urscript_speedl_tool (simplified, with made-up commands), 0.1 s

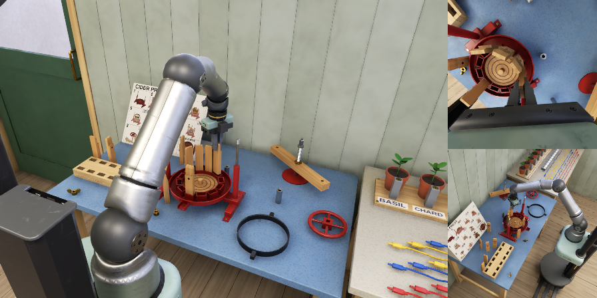R -12 629 1080, 0 100 0, 80 0 60, 9. Base. Camera 832, 1 51 86, 100 -2 0

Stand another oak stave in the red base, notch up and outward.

speedl(in_tool([0.003, 0.001, 0.033, 0.00, 0.00, 0.00]), a=5)
rq_move(255)
set_base([0.000, 0.000, 0.00])
